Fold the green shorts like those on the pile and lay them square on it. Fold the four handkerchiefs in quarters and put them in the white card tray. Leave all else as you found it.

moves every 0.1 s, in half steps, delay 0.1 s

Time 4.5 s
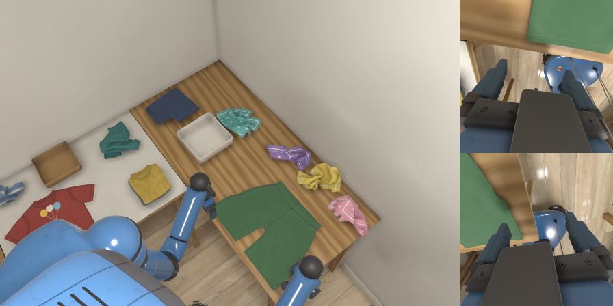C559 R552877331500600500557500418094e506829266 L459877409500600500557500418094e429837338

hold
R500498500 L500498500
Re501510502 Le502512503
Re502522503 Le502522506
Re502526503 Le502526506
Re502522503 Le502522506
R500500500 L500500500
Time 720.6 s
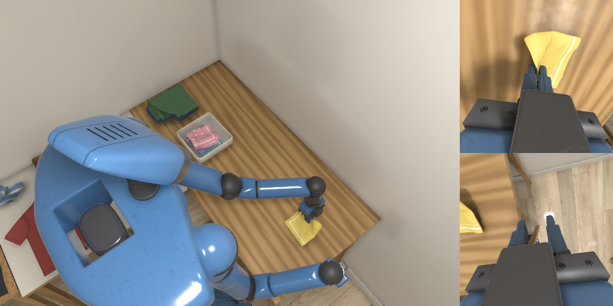C559 R584872341529593524558503419034e497856324 L565883397500599484418490444006e485823408

R500460500e498460501 L500460500e500458500
R500462500e497460499 L498460501e500458500
R498470501e493460500 L498468501e502458499
R498482501e493474500 L500484500e502470499
hold
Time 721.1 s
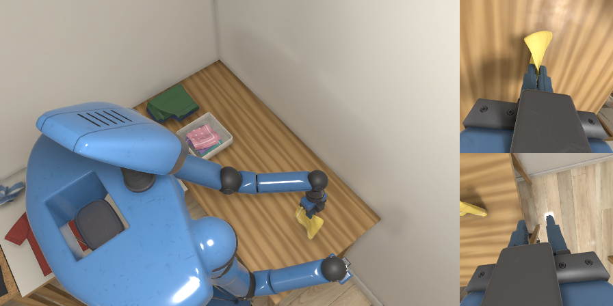C559 R584861341529593524558503419034e497844324 L565872397500599484418490444006e485812408

hold
L500498500
hold
hold
hold
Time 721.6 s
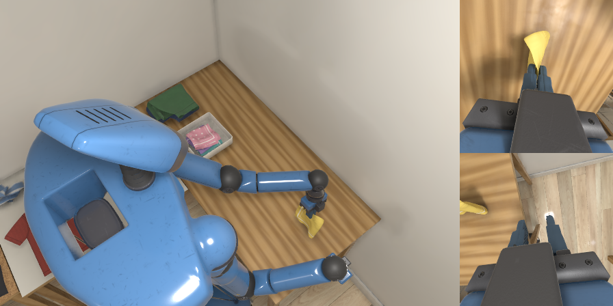C559 R584861341529593524558503419034e496843324 L565872397500599484418490444006e485811408

hold
hold
L497488502503496501500
L490476506506492501500
L485466510508488502500
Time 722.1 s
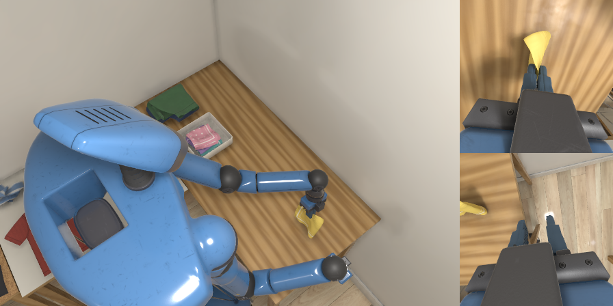C559 R584861341529593524558503419034e496843324 L565870397500599484418491443006e485811408

L478458514512482500500
L472464520510476494500
L466478529506470491500
L465482534505468490500
L463484535507468489500
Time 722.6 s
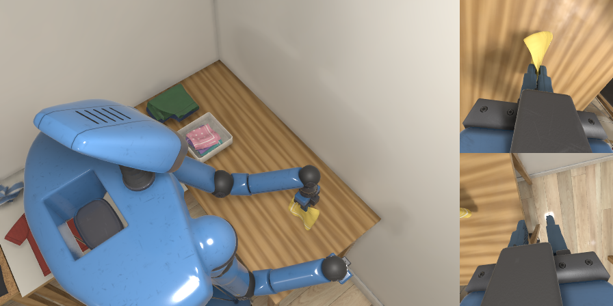C559 R584860341529593524558503419034e496843324 L557861403507600494433500425006e474822409

R500500500 L462486534507468489500
L462484534506466487500
L465484534506466487500
L463486535507468489500
L466488540504466491500
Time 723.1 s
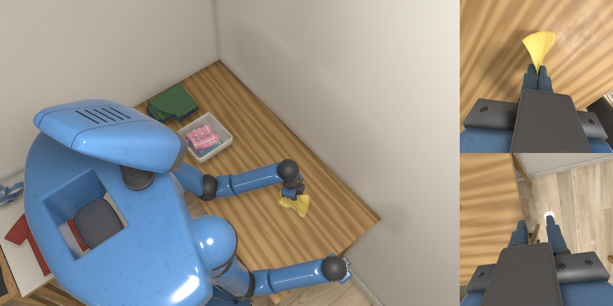C559 R584861341529593524558503419034e496843324 L548857412519598503458511410006e463831410

L471490547497466492500
L473492550496466493500
L474494552496466493500
L474494552496466493500
L474494552496466493500
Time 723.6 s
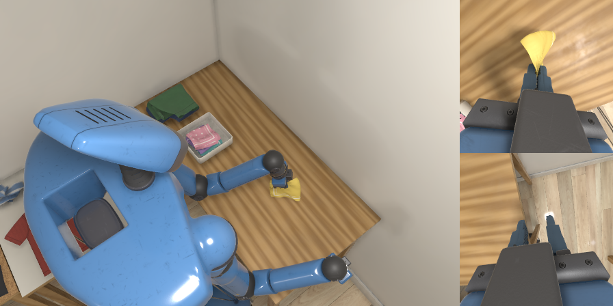C559 R584861341529593524558503419034e496843324 L539854426525596509494511401006e453836414

L473494550496464493500
L473494550496464493500
L472494553496466493500
L472494553495466492500
L474492552495466492500
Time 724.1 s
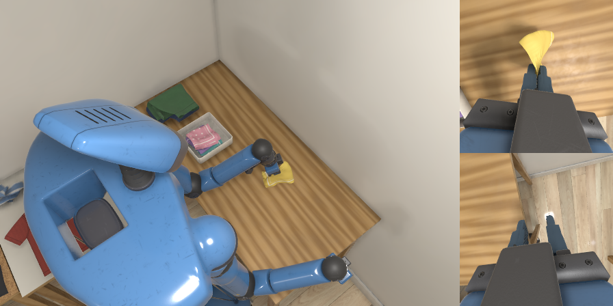C559 R584861341529593524558503419034e496843324 L532853439528595513525506403006e448838417

L476494551496466493500
L477496553493466493500
L478498552493466493500
L478498552493466493500
L477496553492466491500
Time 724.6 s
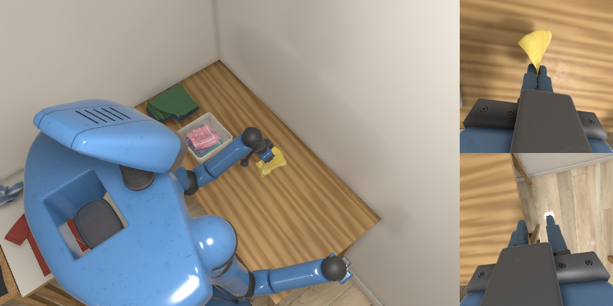C559 R584861341529593524558503419034e496843324 L525852454530594517555497417006e444839421

L477496553494466490500
L478498552495466492500
L478498552493466493500
L478496552493466493500
L478496552493466493500
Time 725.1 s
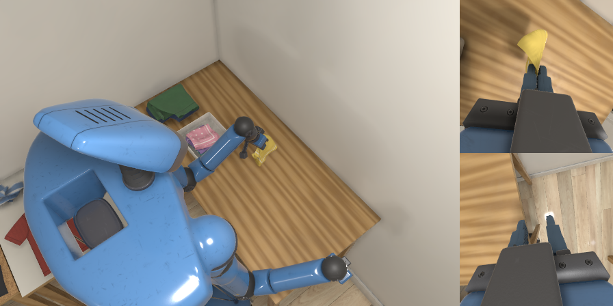C559 R584861341529593524558503419034e496843324 L519851469532593520579486440006e441840425

L477498553492466491500
L473498555492466491500
L471496559492468488500
L471496559491468486500
L471498559491468489500
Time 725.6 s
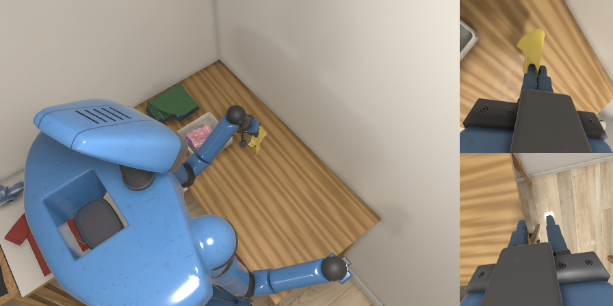C559 R584861341529593524558503419034e496843324 L512850485533591524592474470006e439839429

L472498560491468489500
L469498560492468488500
L469496560491468486500
L471496559491468486500
L469498560491466489500
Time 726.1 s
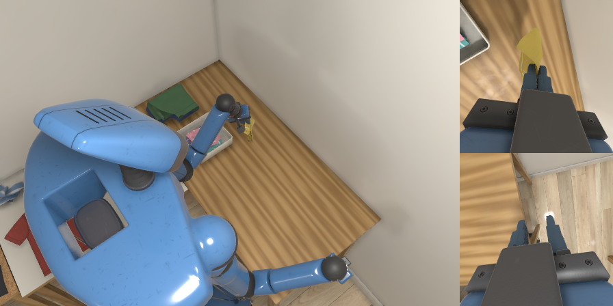C559 R584861341529593524558503419034e496843324 L504850501536589526592462502006e437838435

L469498560491468489500
L470500557492472488500
L466506555494474487500
L464512551496476486500
L462514548496480486500
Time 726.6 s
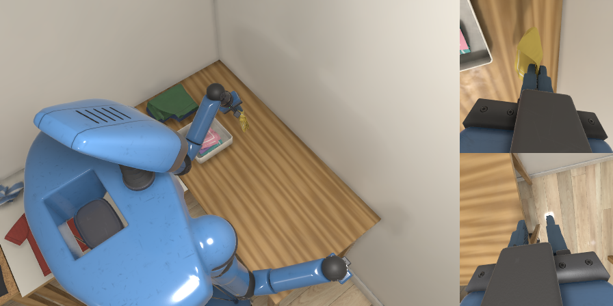C559 R584861341529593524558503419034e496843324 L495850518538587530583453531006e434837441

L461514546496480486500
L462514545496480486500
L470512538497484488500
L479508527499490491500
L490504514
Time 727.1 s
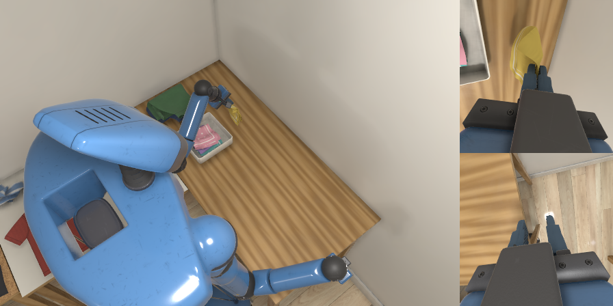C559 R584861341529593524558503419034e496843324 L485854530544583533568445548006e429837444

L495500503500498500500
hold
hold
hold
hold
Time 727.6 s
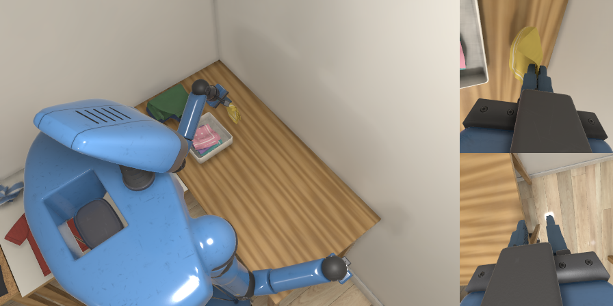C559 R584861341529593524558503419034e496843324 L484855532544583534566444549006e429837444

hold
hold
hold
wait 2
L494504494501500497500
L485510488504500495500
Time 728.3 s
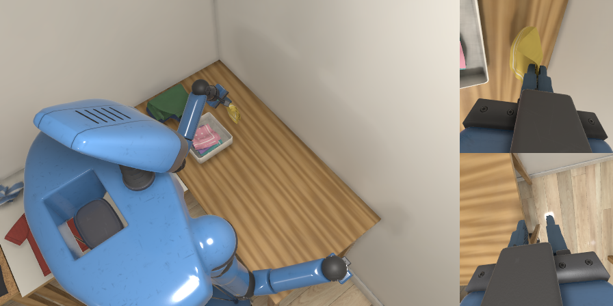C559 R584861341529593524558503419034e496843324 L484855532544583534566444549006e429837444

L475516483506500494500
L470520479506500491500
L467522478508500490500
L467524478508500490500
L470524479507500489500
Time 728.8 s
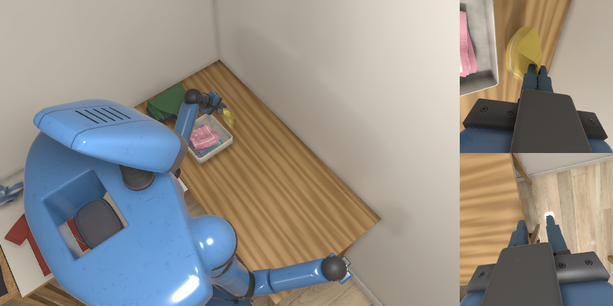C559 R584861341529593524558503419034e496843324 L477860527550578539562437546006e422841434

L471524480508500490500
L472526482506500491500
L475526483508500490500
L478526483508500490500
L478524483508500490500
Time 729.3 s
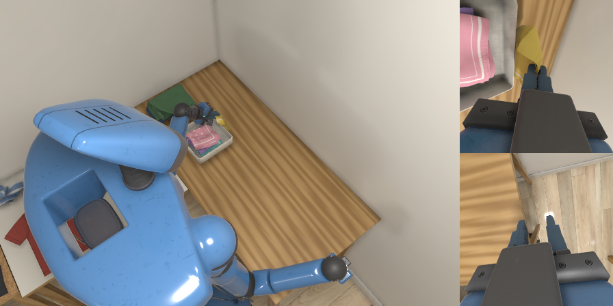C559 R584861341529593524558503419034e496843324 L469867522557569544556428541006e417844421

L475520483506500491500
L474516481506500491500
L474514481506500491500
L474512481505500492500
L479510485
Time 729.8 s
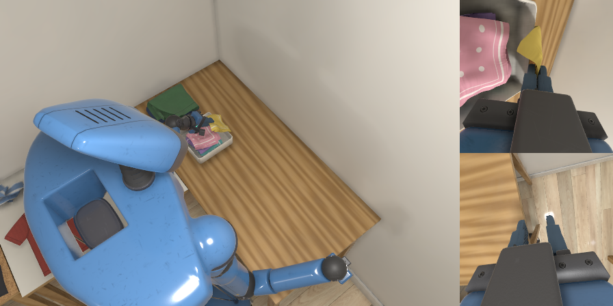C559 R584861341529593524558503419034e496843324 L462872517563561548549421536006e414845410

L485506491503500498500
L492504495
hold
hold
hold
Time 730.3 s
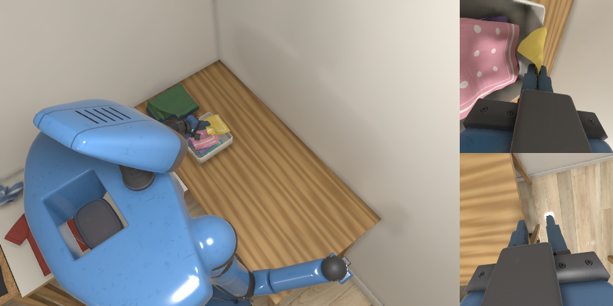C559 R584861341529593524558503419034e496843324 L458874515565558549547419534006e414845406

hold
hold
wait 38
L495500496499500498500
L487500491497500499500
L481502488497500499500
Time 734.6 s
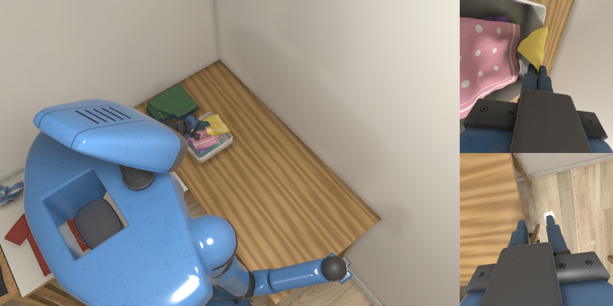C559 R584861341529593524558503419034e496843324 L458874514565558549547419535006e414845406

L477504486496500500500
L473504484496500500500
L473504484494500499500
L474506486493500500500
L475506487494500502500
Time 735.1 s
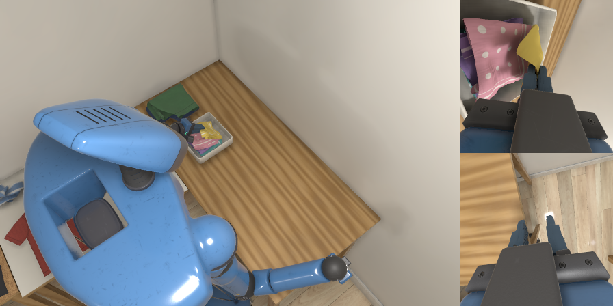C559 R584861341529593524558503419034e496843324 L451875510565560546546420539006e414845403

L478506488494500502500
L479508490
L485514491497500502500
L488516493497500502500
L495516496
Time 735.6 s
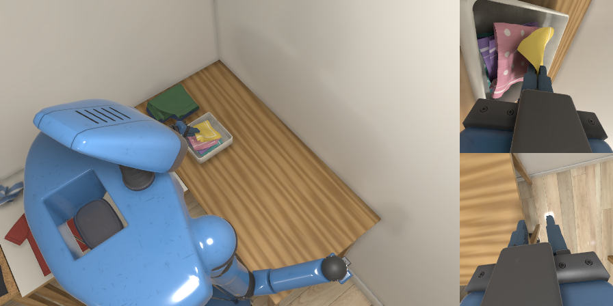C559 R584861341529593524558503419034e496843324 L446878507564563543548423542006e415845402

L499518498
L500514500
L500508500
L500504500
L500502500498500501490
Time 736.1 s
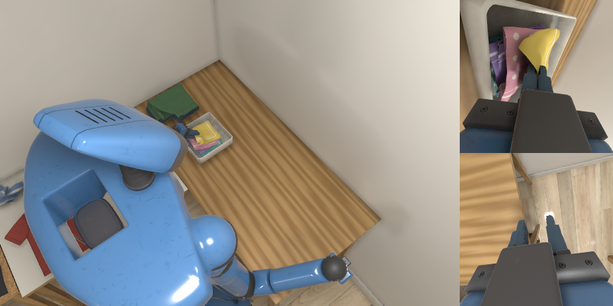C559 R584861341529593524558503419034e496843324 L445882507564564543548423542006e415845402

hold
hold
hold
hold
hold
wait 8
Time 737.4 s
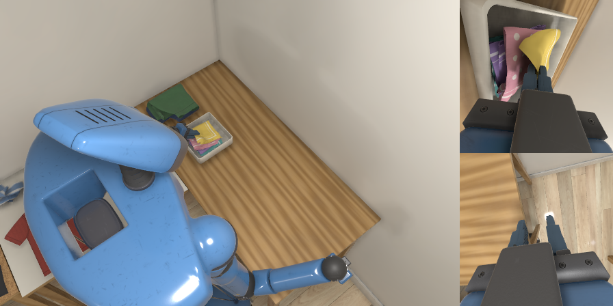C559 R584861341529593524558503419034e496843324 L445882507564564543548424543006e415845402

hold
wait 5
L497500499502500499521
L496498498
L495498496499500503500
L495496496498502504500
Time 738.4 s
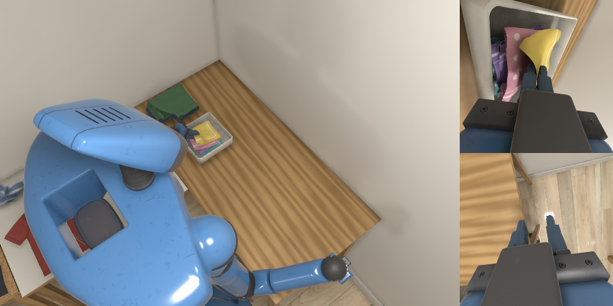C559 R584861341529593524558503419034e496843324 L445882507564564543548423542021e415845402

L495492496496502505500
L492490495495500508500
L486488490494500509500
L481486486490500511500
L479482485488502515500
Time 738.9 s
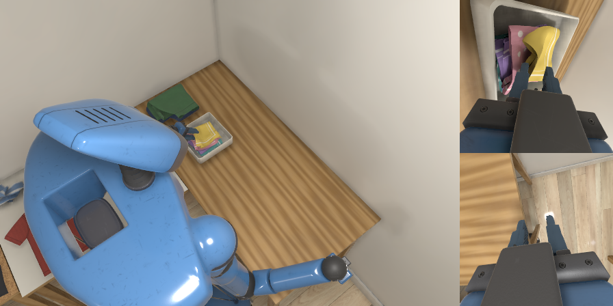C559 R584861341529593524558503419034e496843324 L443880505560569540553428545027e415845402

L479476485486502519500
L485468491486502523500
L495462496487502525500
L514458496489500524500
L532458494492500521500
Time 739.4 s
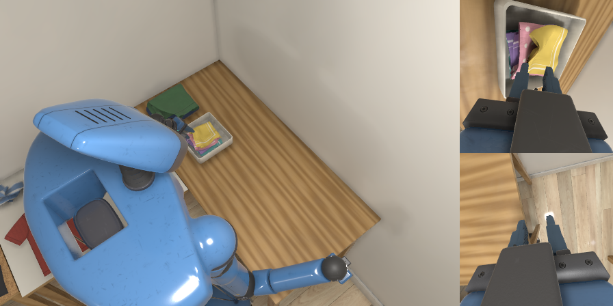C559 R584861341529593524558503419034e496843324 L438872502546584530566445552027e414845408

L542466495494500520500
L539476494494500516500
L522486498496500509500
hold
L500498500
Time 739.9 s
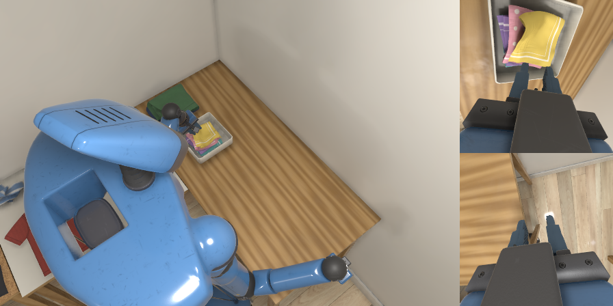C559 R584861341529593524558503419034e496843324 L447864501531592525573460555027e415845415

hold
L502498499500502500540
L515496490499504498540
L530490481501508497540
L548482467501512497538
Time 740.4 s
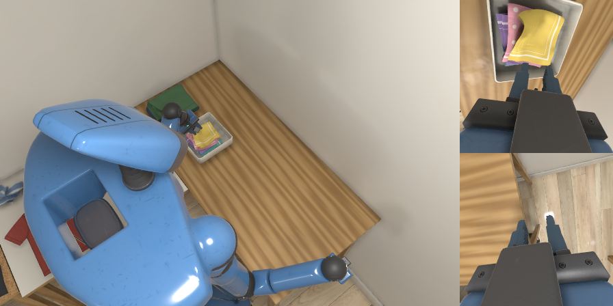C559 R584861341529593524558503419034e496843324 L448863500532592524574460554032e415845415

L562476456502512496500
L567474453502514496500
L569474452502516496500
L568474454502516496500
L567476453501514494500
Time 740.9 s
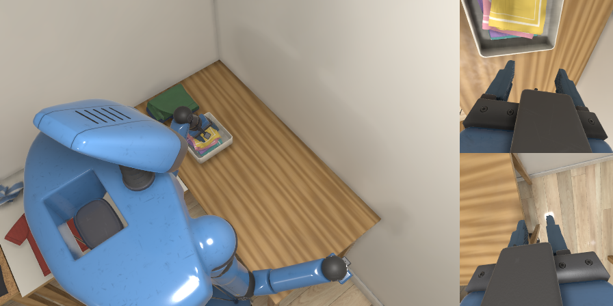C559 R584861341529593524558503419034e496843324 L465857488537590522579457544070e415845413

L567480448500512496500
L563488443499510498500
L561492443499510498500
L561492443499510498500
L562492441500508500500
